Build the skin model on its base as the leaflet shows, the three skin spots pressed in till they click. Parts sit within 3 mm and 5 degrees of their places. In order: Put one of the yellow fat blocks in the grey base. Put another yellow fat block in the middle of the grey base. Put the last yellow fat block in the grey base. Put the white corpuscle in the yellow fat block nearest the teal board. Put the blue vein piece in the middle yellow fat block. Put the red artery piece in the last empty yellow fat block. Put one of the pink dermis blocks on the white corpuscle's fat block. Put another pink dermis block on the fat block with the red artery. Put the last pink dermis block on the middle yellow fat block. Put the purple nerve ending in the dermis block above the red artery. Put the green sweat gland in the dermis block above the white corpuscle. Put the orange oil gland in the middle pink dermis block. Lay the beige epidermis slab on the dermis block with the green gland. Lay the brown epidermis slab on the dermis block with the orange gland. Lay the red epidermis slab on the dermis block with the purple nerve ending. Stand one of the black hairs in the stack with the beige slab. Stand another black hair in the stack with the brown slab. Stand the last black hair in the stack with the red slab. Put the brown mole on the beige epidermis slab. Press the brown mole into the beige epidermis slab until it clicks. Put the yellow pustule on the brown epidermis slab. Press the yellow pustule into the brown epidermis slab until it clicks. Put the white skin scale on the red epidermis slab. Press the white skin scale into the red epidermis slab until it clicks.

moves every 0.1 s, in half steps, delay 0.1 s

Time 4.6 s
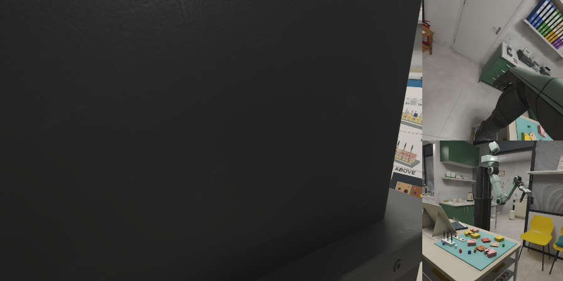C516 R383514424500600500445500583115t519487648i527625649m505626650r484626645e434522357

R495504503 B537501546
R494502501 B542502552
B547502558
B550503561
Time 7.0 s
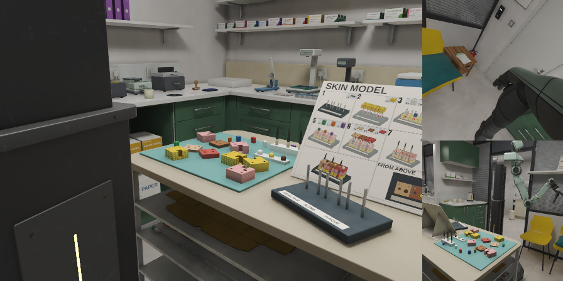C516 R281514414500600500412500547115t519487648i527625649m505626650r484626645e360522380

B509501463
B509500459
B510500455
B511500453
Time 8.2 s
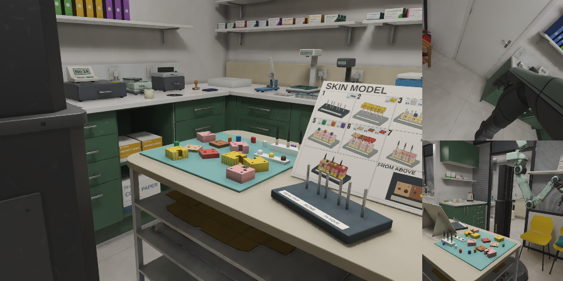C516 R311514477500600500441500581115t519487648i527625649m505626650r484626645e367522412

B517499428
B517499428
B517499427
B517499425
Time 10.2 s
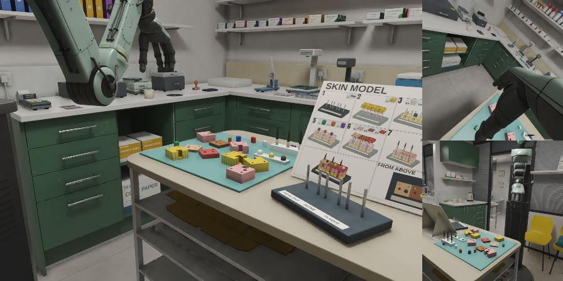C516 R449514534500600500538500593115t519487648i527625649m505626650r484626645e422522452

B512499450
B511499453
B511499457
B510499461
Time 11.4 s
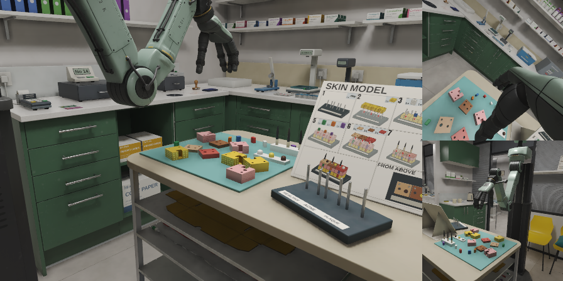C516 R499514520500600500567500575115t519487648i527625649m505626650r484626645e447522451

B501499495
hold
hold
hold
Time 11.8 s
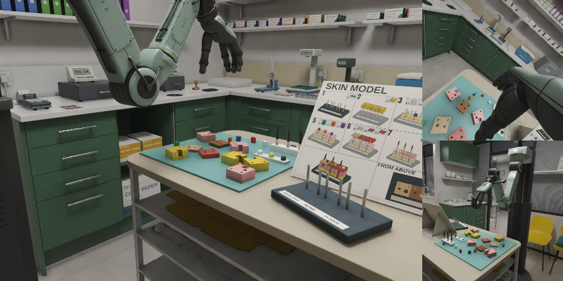C516 R501514519500600500568500574115t519487648i527625649m505626650r484626645e448522451

B500500500
Ri501500500r500492501
Ri502500500m501500500r500462497
Ri503500500m502500500r502428468
Rm503500500r502435444
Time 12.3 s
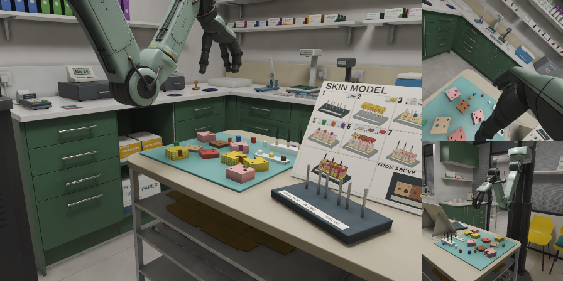C516 R501514519500600500568500574115t519487648i529625649m506626650r483586641e448522451

Rr504463440
Rr502491463
hold
Rr500500496
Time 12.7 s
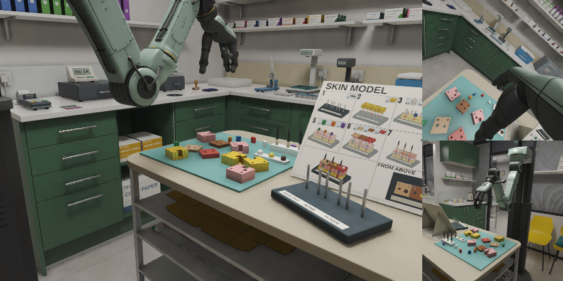C516 R501514519500600500568500574115t519487647i530625649m508626650r487548582e448522451

R500496500
R500484500e500484500
R500468500e499468498
R500462500e498460499
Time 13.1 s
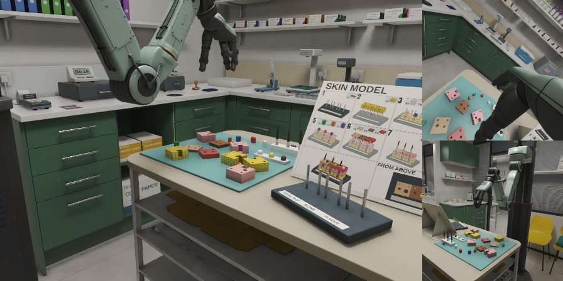C516 R501510519500600500568500574115t519487647i530625649m508626650r487549580e448518451

R500468500e498466499
R500482500e499480498
hold
R500500500
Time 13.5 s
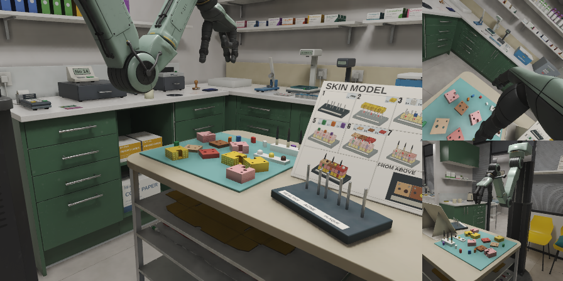C516 R501506519500600500568500574115t519487647i530625649m508626650r487549580e448513451

hold
hold
R518496504t500502501i500495501m500498500
R539496508500502500500t500505501i500492501m500494500
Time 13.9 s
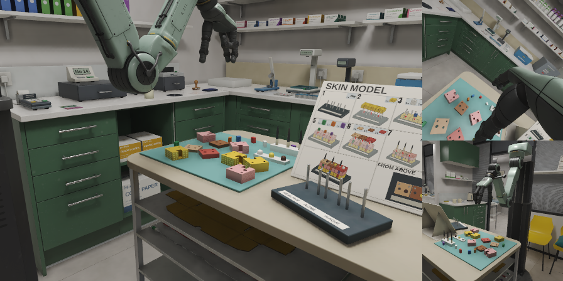C516 R502506519500600500568500574115t519487648i530624649m508625650r487549580e449513451

R566510514499508498500t500509501i500490500m500491500
R585528517498516499500t500511501i500490500m500490500
R590544511497524497500t500510501i500490500m500489500
R586550506497528495500i501489500m500489500
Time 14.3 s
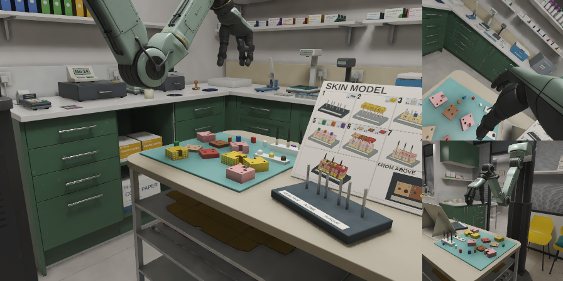C516 R519511522500600498576501565095t520498650i530611650m508614650r487549580e454510454

R572550497497532495500t500504499i500495500m500489500
R560548492497534495500t500502498i500496500m500495500
R549546489497536495500t500506499i500498500m500495500
R540544485496536493500t500501500i500499500m500499500
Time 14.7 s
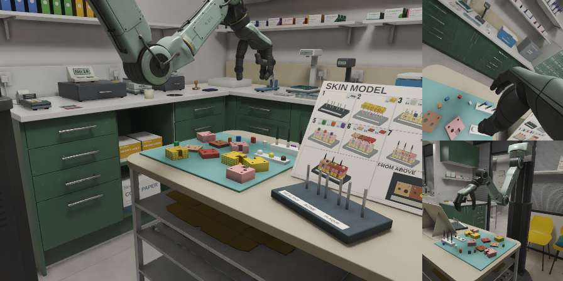C516 R534522521501600494590502544081t520504649i530604650m508604650r487549580e456509455

R530542482494534493500t500509500i500494500m500493499r500500498
R523540479495534495500t500501500i500499500m500499500r500499500
R521536478495536497500t500503500r500499500
R517536477493536498500t500501500r500500501
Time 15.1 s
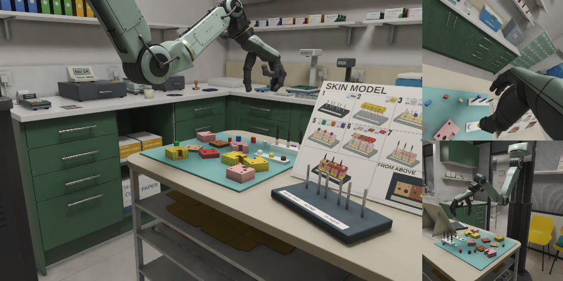C516 R540531516501599490598501518073t520509649i531601650m508601650r487548579e456509456

R514536476493534498500
R512536474494534500500
R507534473494534500500
R505532472494534500500
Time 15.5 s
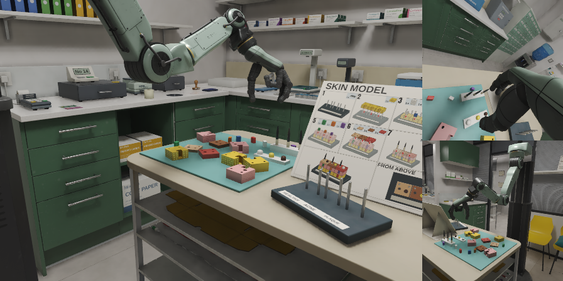C516 R542539510498599485600500491073t520510649i531602650m508602650r487548580e456508457

R502532470494534500500
R502532468494534502500
R500532469494534502500
R498532468492534502500
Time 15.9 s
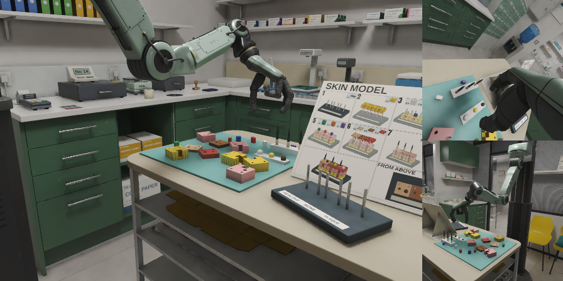C516 R543545504494598483595500468073t520510649i531602650m508602650r487548580e458507458

R495532466492534502500
R495530466495534503500
R495530464495534503500
R492530463495534503500
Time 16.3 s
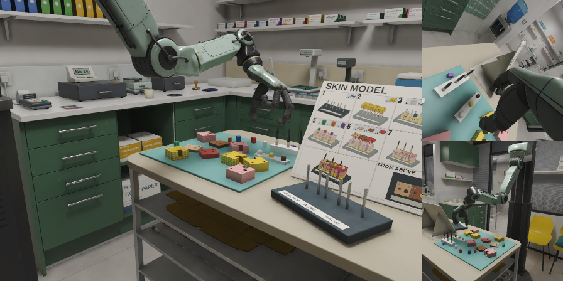C516 R541553495486597481581500441073t520510649i531602650m508602650r487548580e461504460

R490530463495534503500
R490532463495534505500
R488532462495534505500
R488532462497534505500
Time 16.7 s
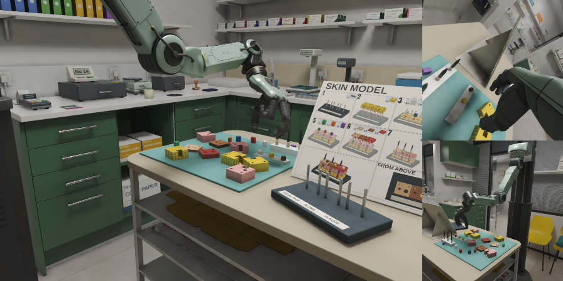C516 R538560487478596482563500422073t520510649i531602650m508602650r487548580e465502460

R487532460497534505500
R485534460497534505500
R484534463497530505500
R487534466497526505500
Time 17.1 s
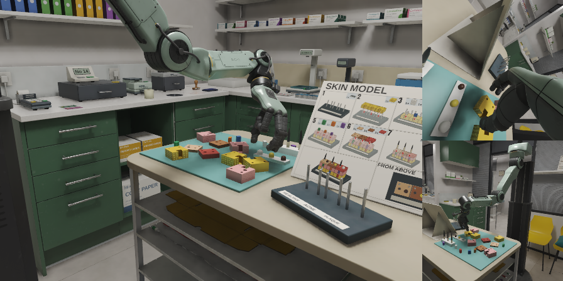C516 R535568478470595487541500409073t520510649i531602650m508602650r487548580e469501459

R491532475499520502500
R494526487499510502500
R497516495501504502500
hold
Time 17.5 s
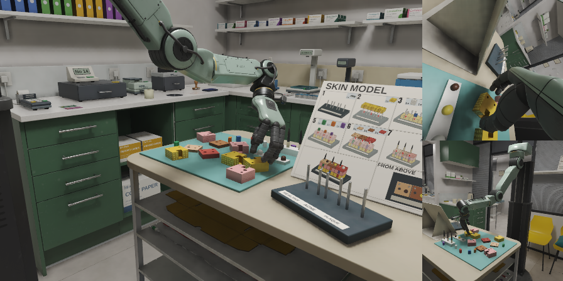C516 R533574475467594490531500405073t520510649i531602650m508602650r487548580e472500458

hold
hold
R499512498t500503500i500497500m500496500
R498524499498500501500t500504500i500495500m500495500
R498524499m500495500
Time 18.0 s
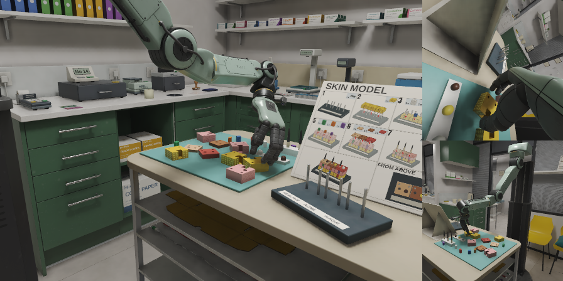C516 R533576474467594490531500405070t520511649i531601650m508600650r487548580e472499458

R500516500t500504500i500495500m500495500
R500508500t500504500i500495500m500495500
Ri500495500m500495500
Rt499504500i500495500m500495500
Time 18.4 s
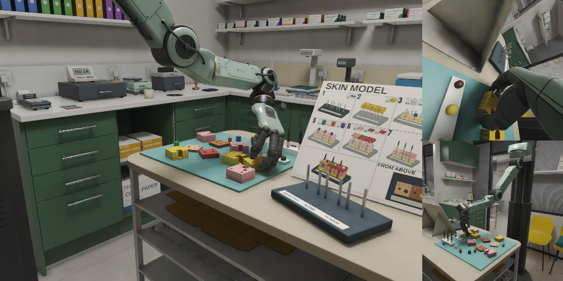C516 R533579474467594489531500405059t520516649i531594650m508594650r487548580e473498459

Rt499504500i500495500m500495500
Rt500504500i500495500m500500499
Rt500501500i500499500m500499500
Rt501508499i500497499m500496499r500500499
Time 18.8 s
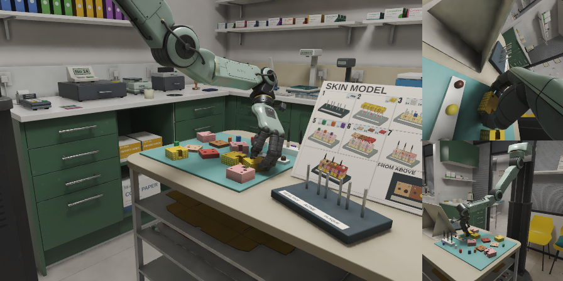C516 R533579474467594489531500405054t519518649i531590650m508591650r487548580e473498459

R500496500t501515498i499494499m500492499r500500496
R501482498500496500500t501520496i499491498m500490497
R504466493500492500500t501519497r500500496
R506458482500480500500t501520496i499489498m500489497r500500497
